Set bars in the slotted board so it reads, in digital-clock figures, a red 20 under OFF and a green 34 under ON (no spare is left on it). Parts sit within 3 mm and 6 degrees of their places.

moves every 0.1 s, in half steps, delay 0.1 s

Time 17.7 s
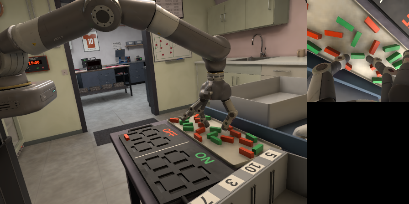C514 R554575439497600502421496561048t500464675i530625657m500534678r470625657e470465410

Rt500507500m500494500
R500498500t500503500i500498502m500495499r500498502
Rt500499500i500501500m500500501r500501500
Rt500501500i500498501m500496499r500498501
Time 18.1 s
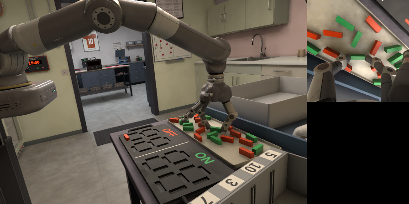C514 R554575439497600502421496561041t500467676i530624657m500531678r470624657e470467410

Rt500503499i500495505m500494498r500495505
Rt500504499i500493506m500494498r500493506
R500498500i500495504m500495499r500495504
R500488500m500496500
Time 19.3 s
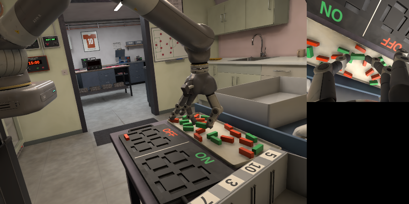C514 R535564424498600502431497573040t500467676i530612667m500530678r470612667e458445395

R418500434500518502500
R416500435500518502500e446456452
R417498432500518502500
R417498432500518502500
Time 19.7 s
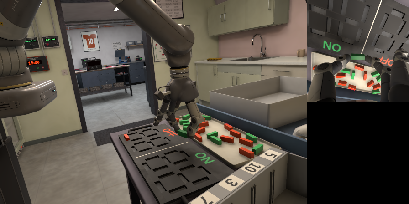C514 R516564409499600503442497582040t500467676i530612668m500530678r470612668e446433385

R418500434500518502500
R418502436500518502500
R420504436500518502500
R428510442500516502500
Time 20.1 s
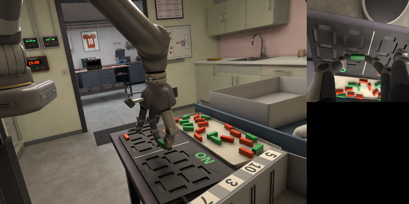C514 R498564394499600503454497589040t500467676i530612668m500530678r470612668e434425378

R440518452500512500500
R465522471500508500500
R485522489
R497514497
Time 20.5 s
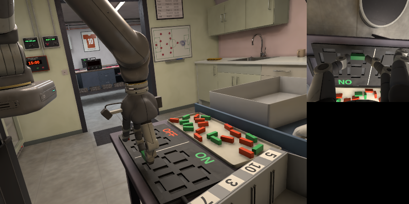C514 R487568386499600504462497592040t500467676i530612668m500530678r470612668e426422374

R500506500
hold
R500502500
hold
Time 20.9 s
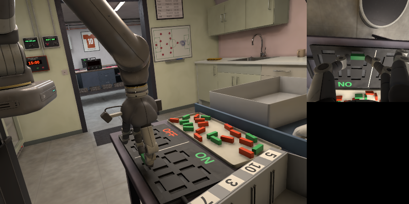C514 R487569385499600503462497592040t500467676i530612668m500530678r470612668e427423373

hold
hold
R500508502498502502500
R498518502
R500518502
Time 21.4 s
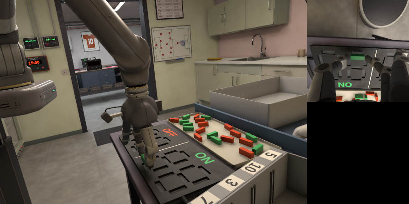C514 R487570385498600503462497593040t500467676i530612668m500530678r470612668e428423373

R500512500t500502499m500497499
R500506500t500501500i500501499m500499500r500501499
R500506502t500499500i500501500m500501500r500501500
Rt500498500m500502500
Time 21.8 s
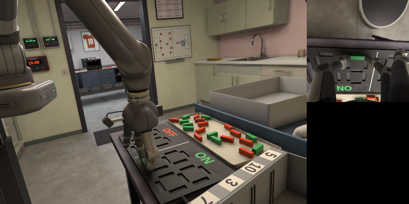C514 R487573386498600503463497593041t500466676i530611668m500530678r470611668e430425373

R500500500t500496500m500503500
R500494500i500500501m500503500r500500501
R500486500t500500501i500513489m500495500r500513489
R498478498t500500501i500512490m500491500r500512490
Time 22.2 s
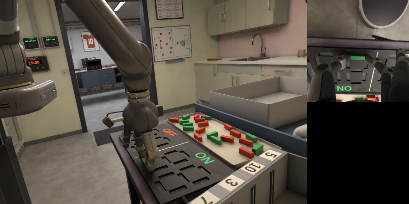C514 R487573386498600503463497593046t500464676i530613667m500533678r470613667e430425373

R498474498502500498500t500504500i500510492m500495499r500510492
R498482498i500508493m500497500r500508493
Rt500512499m500495500
Rm500496500
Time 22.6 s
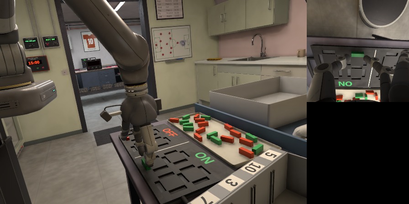C514 R487568385499600503463497593038t500466676i530622660m500527678r470622660e427422374

Rt500505500m500495500
Rt500505500
Rt500502500i500501499m500495499r500501499
Rt500503500i500502498m500499500r500502498
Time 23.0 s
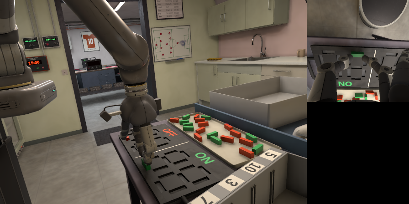C514 R487569385499600503463497593024t500474676i530622659m500522678r470622659e427422374

R500506500t500502499i500502498m500496499r500502498
R500512500t500501500i500504496m500501500r500504496
R500512500
R500510500
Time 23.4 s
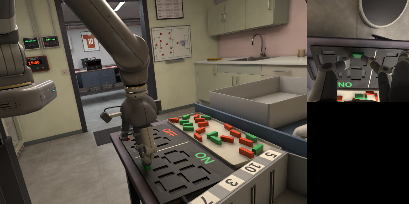C514 R487570385499600503463497593018t500477675i530622660m500519677r470622660e428423373

R500512500m500502501
R500518500
R500516500m500503502
R500514500i500503497m500503501r500503497
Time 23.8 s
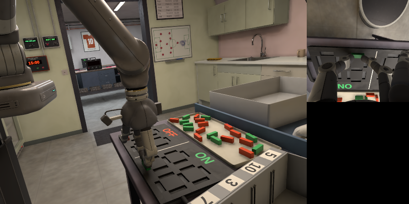C514 R487572386499600503463497593019t500477676i530622660m500519676r470622660e429424373

R500516500t500503499i500502498m500498500r500502498
Rt500504499m500496500
R500504500t500500499m500499501
R500496500t500493501i500505496m500508502r500505496
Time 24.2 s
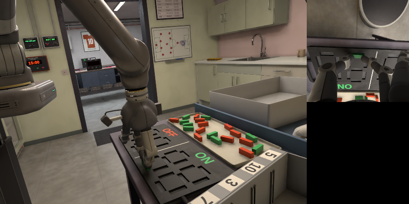C514 R487572385499600503462497593017t500478675i530621661m500518676r470621661e429424373

R500494500t500488501m500514502
Rt500488501m500514502
Ri500501499r500501499
hold
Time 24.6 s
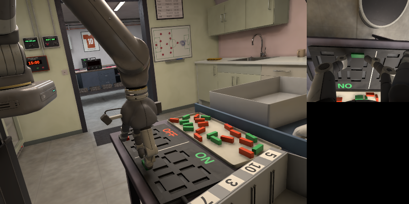C514 R487571385499600503463497593040t500468676i530625657m500531678r470625657e428423373

R500498500m500501500
R500488502
R505478503t500499500m500501500
R530476516
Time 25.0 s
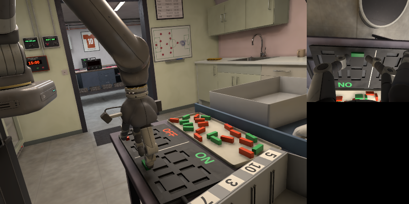C514 R487569386499600503462497593045t500465676i530625657m500533678r470625657e428423374

R560480530502500498500t500499500
R583488541e537526508
R592496545502500498500
R594500545501500496500
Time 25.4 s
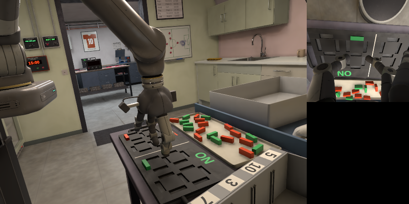C514 R501565393500600504462496593046t500464676i530625657m500533678r470625657e432425375

R592500547501500494500
R592500547501500494500
R594500545501500496500
R594500545503500495500
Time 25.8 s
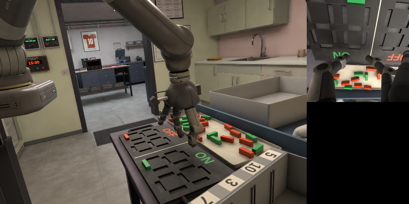C514 R522565403503600505462497593046t500464676i530625657m500533678r470625657e444433380

R594502545503500493500
R592500545
R592500547501500496500
R594502547501500494500
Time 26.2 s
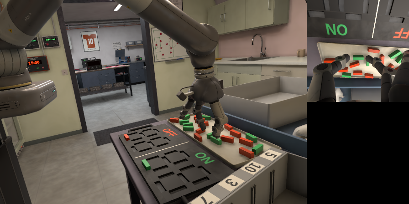C514 R543565413506600507462496593046t500464676i530625657m500533678r470625657e455444388

R591502543501500494500
R583506541501500494500
R569512534
R544516521501500496500
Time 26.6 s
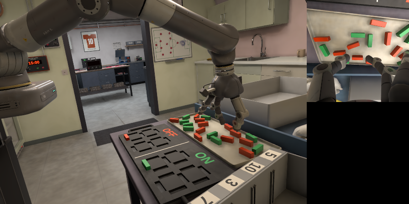C514 R562566423508599508462496592046t500464676i530625657m500533678r470625657e466459399

R521518510
R506512501
R502506500
R500502500
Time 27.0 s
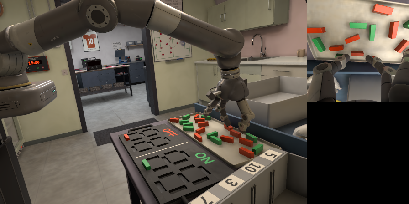C514 R567570425510599508462496592046t500464676i530625657m500533678r470625657e469467404

hold
hold
hold
R500518498
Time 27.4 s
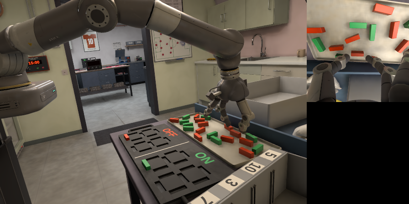C514 R567570425510599508462496592046t500464676i530625657m500533678r470625657e469466403

R500534498
R500530500
R500514500t500504500m500495500
R498502500t500505500m500494500
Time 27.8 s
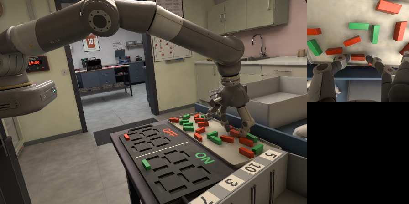C514 R567575425510599508462496592046t500464676i530625657m500533678r470625657e470469403

Rt500505500m500494500
R500498500t500501500m500497499
Rt500503499i500496503m500493498r500496503
Ri500493506r500493506
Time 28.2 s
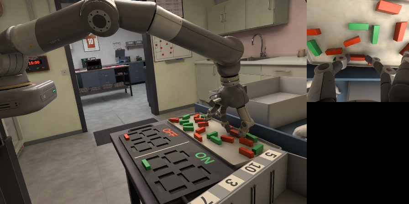C514 R567575425510599508462496592041t500466676i530624657m500530679r470625657e470469403

Rt500505499i500493506m500492498r500493506
R500498500i500492506m500493498r500492506
R500486500i500493506r500492506
R496472501i500494504
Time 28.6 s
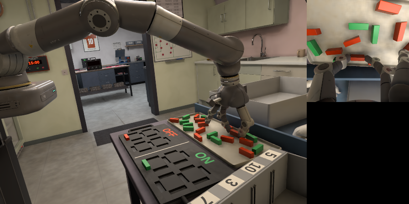C514 R567575425510599508462496592040t500467676i530615665m500530678r470615665e470469403

R477454505m500494499r500495503e484452481
R451446511t500504499i500499500
R426458516i500498501
R407480523
